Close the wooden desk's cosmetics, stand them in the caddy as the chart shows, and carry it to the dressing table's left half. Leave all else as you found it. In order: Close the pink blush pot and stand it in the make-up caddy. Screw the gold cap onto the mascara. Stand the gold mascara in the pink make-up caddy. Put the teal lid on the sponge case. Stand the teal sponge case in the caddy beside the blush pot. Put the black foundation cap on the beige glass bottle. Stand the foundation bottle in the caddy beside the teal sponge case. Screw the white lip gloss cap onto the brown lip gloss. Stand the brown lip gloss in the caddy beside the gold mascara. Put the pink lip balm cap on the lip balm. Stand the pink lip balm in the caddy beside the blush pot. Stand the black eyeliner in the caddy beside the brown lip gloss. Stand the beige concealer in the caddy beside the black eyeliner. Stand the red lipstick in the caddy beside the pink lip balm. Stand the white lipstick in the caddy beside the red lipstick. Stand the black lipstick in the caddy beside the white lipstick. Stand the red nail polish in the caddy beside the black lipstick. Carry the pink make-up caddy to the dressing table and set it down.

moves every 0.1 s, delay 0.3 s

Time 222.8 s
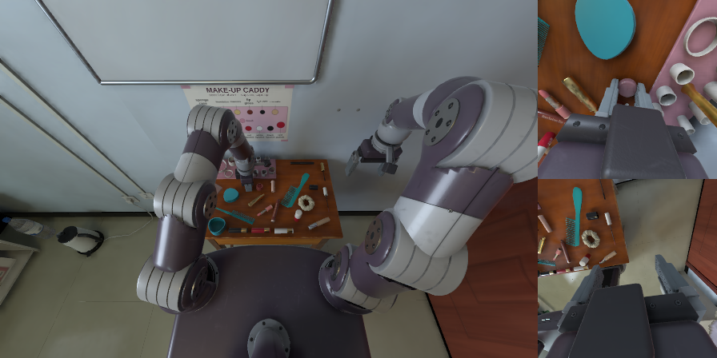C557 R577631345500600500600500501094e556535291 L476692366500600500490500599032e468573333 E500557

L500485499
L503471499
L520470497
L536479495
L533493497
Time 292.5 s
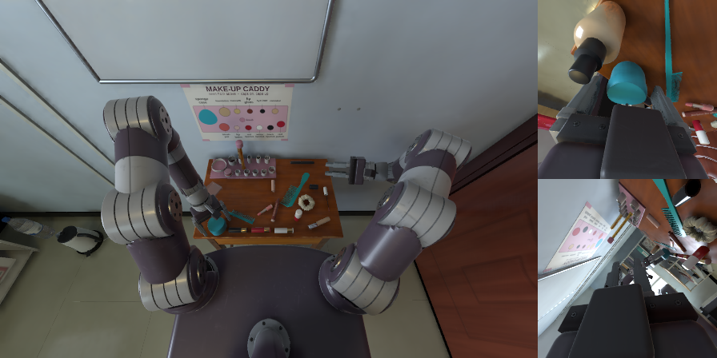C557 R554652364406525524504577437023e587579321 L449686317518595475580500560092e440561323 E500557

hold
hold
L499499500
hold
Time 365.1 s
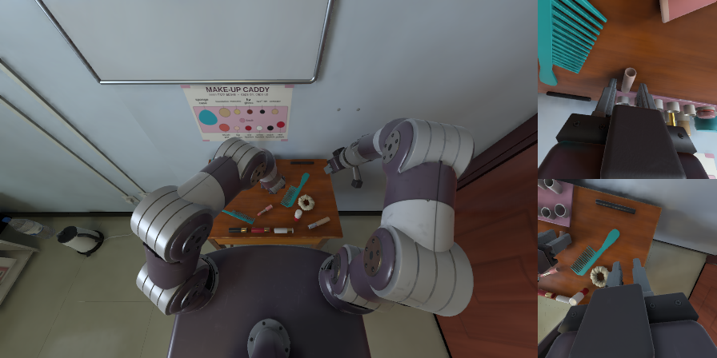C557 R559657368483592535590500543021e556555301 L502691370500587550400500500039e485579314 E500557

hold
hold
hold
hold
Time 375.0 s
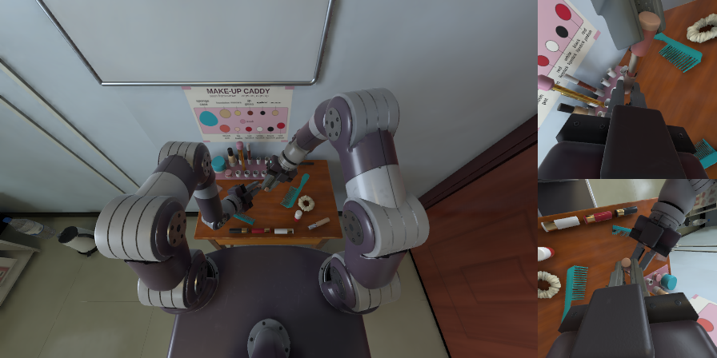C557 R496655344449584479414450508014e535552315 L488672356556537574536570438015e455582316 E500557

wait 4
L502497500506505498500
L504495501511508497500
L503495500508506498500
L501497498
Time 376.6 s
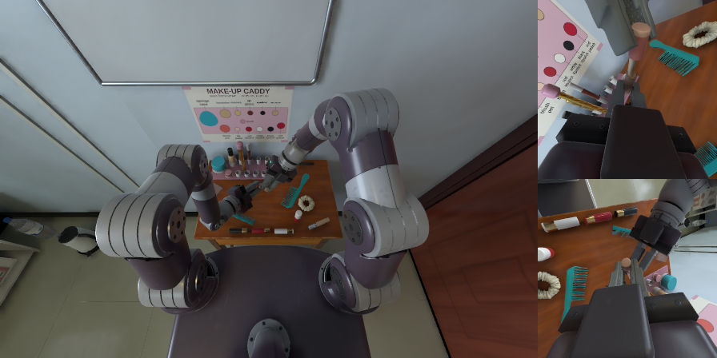C557 R496655344449584479414450508014e535552315 L489670355560530574535574442015e454583316 E500557

L501497497499499501500
L501497497
L501497498
hold
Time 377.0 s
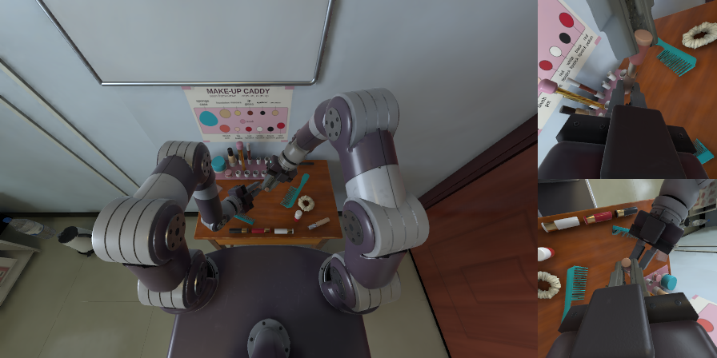C557 R496655344449584479414450508014e535552315 L489670354557535574536570439015e456580315 E500557

L500499499
hold
L501499498
L502495495
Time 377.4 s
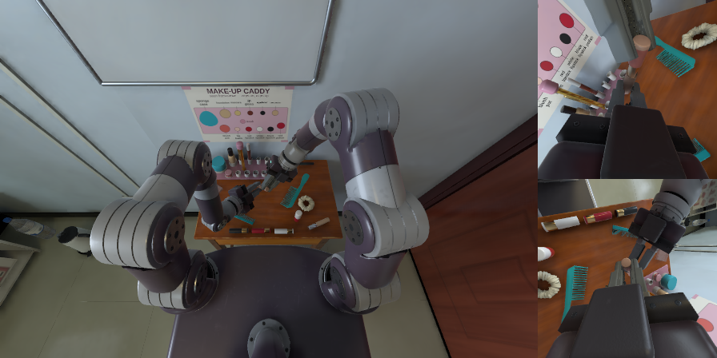C557 R496655344449584479414450508014e535552315 L489669353557536574536570439015e457579314 E500557

L504491492
L505490492
L504492493
L503493494
L504493494
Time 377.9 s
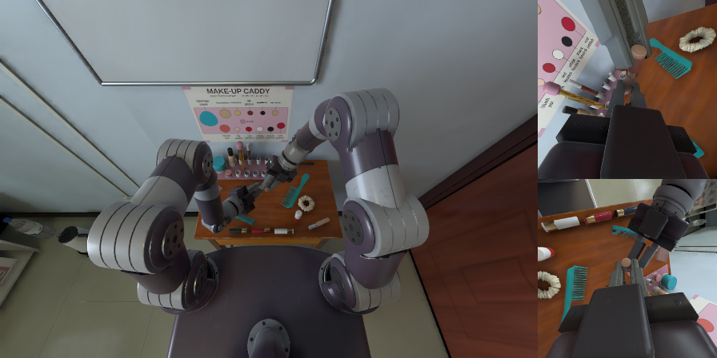C557 R496655344449584479414450508014e535552315 L491667351556536574536570439015e458577313 E500557

L504493493
L504492493
L504493494
hold
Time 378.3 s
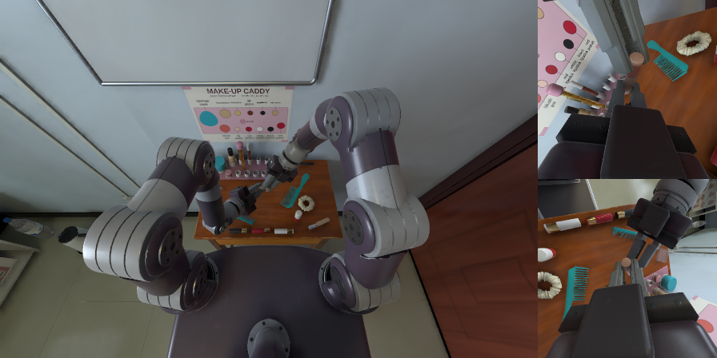C557 R497654343449583478414450507014e536551315 L492665350555537575536570438015e460574311 E500557

hold
L502497497
L500500500
L498502501
L498503502
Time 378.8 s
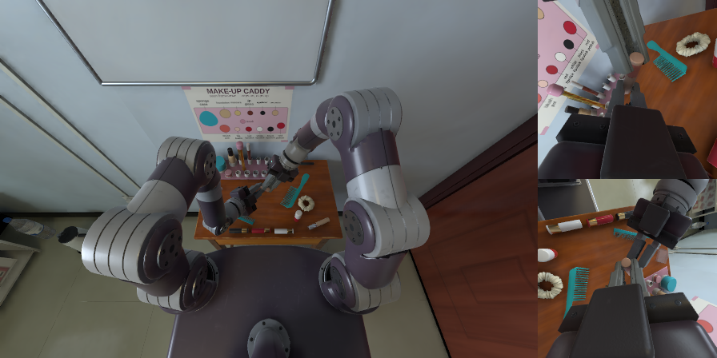C557 R497653343449583477414450507014e536551315 L492664349555538575536570438015e460574311 E500557

L498503501
L499501500
hold
hold
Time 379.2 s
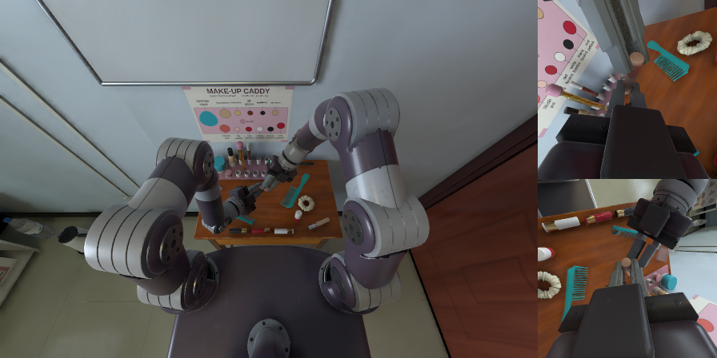C557 R496655344450584479414450508014e535552315 L491666351557536574536570439015e459576312 E500557

L500501499500500500510
L499501499500500500508
hold
L500499500
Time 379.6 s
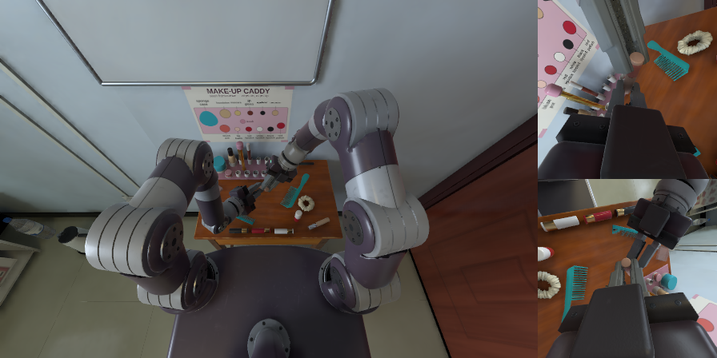C557 R496655344449584480414450508014e535552315 L491666351557536574536570439015e459576312 E500557

L496496493499500499500
L487490482498500498500
R503499502507496500500 L486489482491499493503
R508498508518487500500 L494492494480498485500
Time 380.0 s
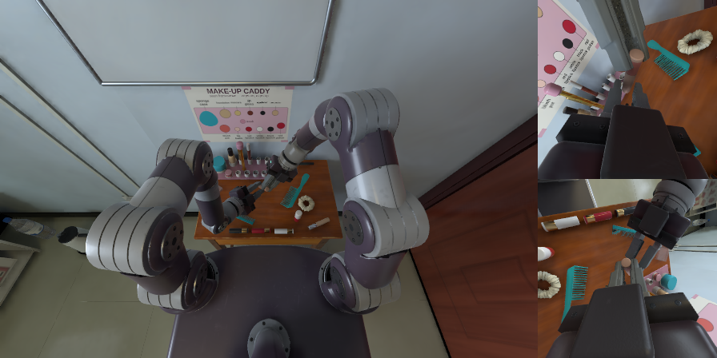C557 R496655344449584479414450508014e535552315 L491666351557536574536570438023e458577312 E500557

R513498513525482500500 L502495505473498479504
R514498515527480501500 L506496509470498477500
R513497515527480501500 L506495509469498477500
R513496515528480501500 L505494508469497477500
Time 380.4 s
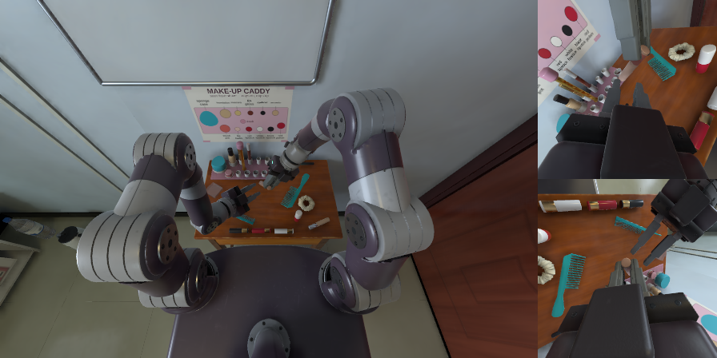C557 R499654348451587491415450482014e537550312 L487662347563542565550543425028e450569312 E500557

R513496514528480501500 L505493507469497476504
R512496514528480501500 L506493507470497476500
R512496514528480501500 L505493509470497477500
R512495514528479500500 L505492509469497477500
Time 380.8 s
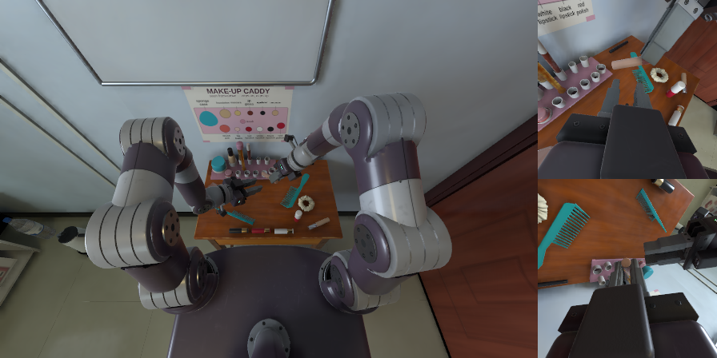C557 R505653355449585512428465440014e541549306 L490660351576544548558485420032e446566317 E500557

R509495510522484500500 L505492509469497476504
R504497504511492500500 L506492509470497476500
R501499500503498500500 L505491509470497476500
L504491510469497476500
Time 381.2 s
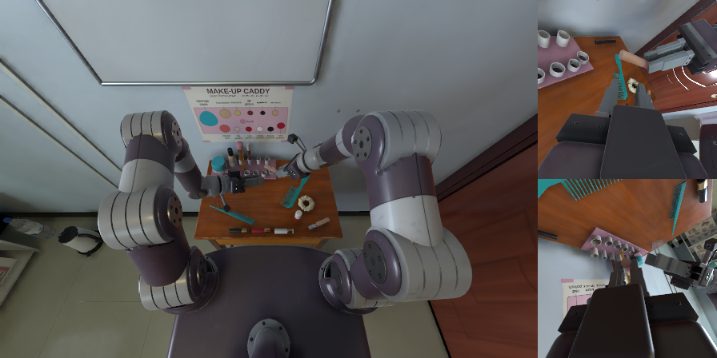C557 R509651361442577528449493414014e545553302 L492657355588533533547433442036e442570324 E500557

L504491510469497476500
L504490510470497477500
L503492507477498482500
L501496503489499491500
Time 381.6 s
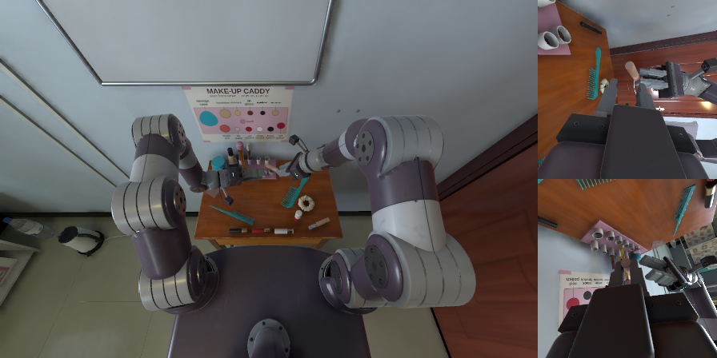C557 R510651361442576529450496413014e546553301 L494654360596513526518403482036e440578331 E500557

hold
hold
hold
hold
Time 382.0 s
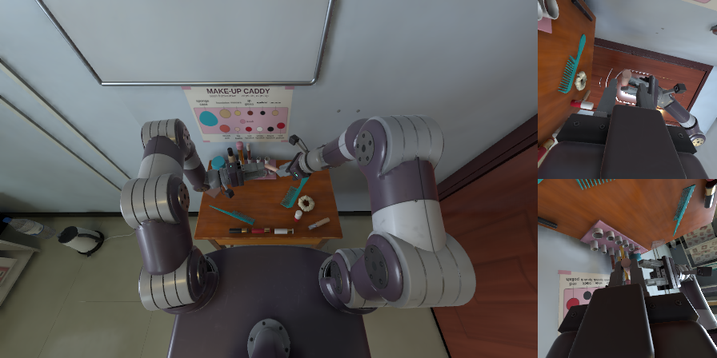C557 R510651361442576529450495413014e546553301 L494652362596503526502400504036e440582333 E500557

L501499499500500500500
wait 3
L508501500500500499500
L517503502499499499500
L520503503499499499500
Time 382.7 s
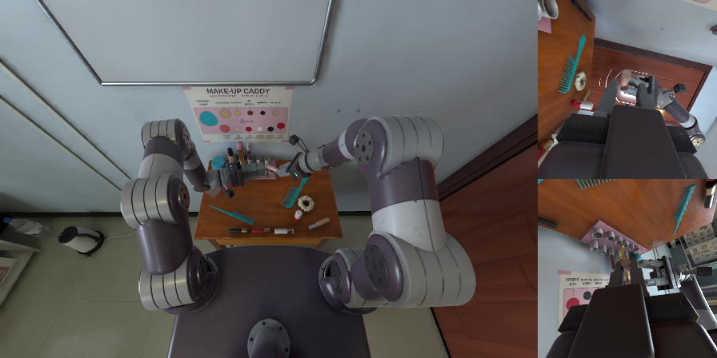C557 R510651361442576529450495413014e546553302 L494652362596503526502400504036e440583333 E500557

L518501503
L511499501
hold
L500499499
